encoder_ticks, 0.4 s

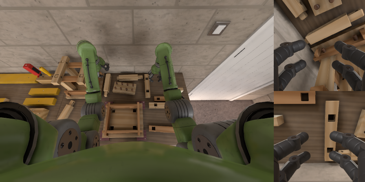R joints -8 -12 81 39 55 -141 -29, 513 -138 200, -1 0 -100, -3 100 0, 32, tips 18 -24 147, 18 24 146, -18 24 147, -18 -24 147. L joints 7 -1 49 78 59 -146 20, 556 250 232, 25 2 -97, -82 54 -20, 45, tips 18 31 147, 18 -30 147, -18 -30 147, -18 30 147. Torso joints 792. Base. Head 0 63. Camera 97 0 818, 45 0 -89, 0 -100 0
1961,1916,2971,2496,2671,447,1715,32,18,-24,147,18,24,146,-18,24,147,-18,-24,147,2122,2039,2606,2937,2722,382,2275,45,18,31,147,18,-30,147,-18,-30,147,-18,30,147,792,0,0,2048,2048,2765

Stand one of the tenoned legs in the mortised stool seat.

1961,1915,2971,2496,2672,447,1716,32,18,-24,147,18,24,147,-18,24,147,-18,-24,147,2075,2103,2476,2951,2640,425,1960,44,18,30,147,18,-31,147,-18,-30,147,-18,30,147,792,0,0,2048,2048,2765
